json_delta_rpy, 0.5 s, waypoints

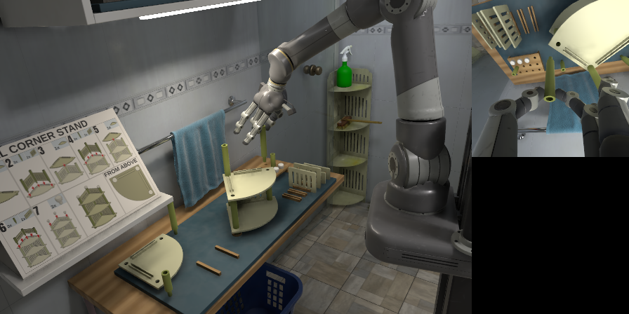R 564 -251 324, 39 -20 -90, 47 88 1, 17, tips 0 -23 176, 30 102 174, 0 18 177, -30 94 176. Base. Camera 100 949 802, 40 -82 -42, -91 -40 -9

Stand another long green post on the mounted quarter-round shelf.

{"arm": {"position": {"x": -22.8, "y": 35.3, "z": 12.8}, "rotation": {"roll": 0.3, "pitch": 0.4, "yaw": -1.2}, "grip": 0.01, "thumb": {"thumb_x": 0.0, "thumb_y": 5.0, "thumb_z": -1.4}, "index": {"index_x": 0.0, "index_y": 6.0, "index_z": -4.4}, "middle": {"middle_x": 0.0, "middle_y": -7.3, "middle_z": -2.3}, "ring": {"ring_x": 0.0, "ring_y": -0.1, "ring_z": 0.6}}}
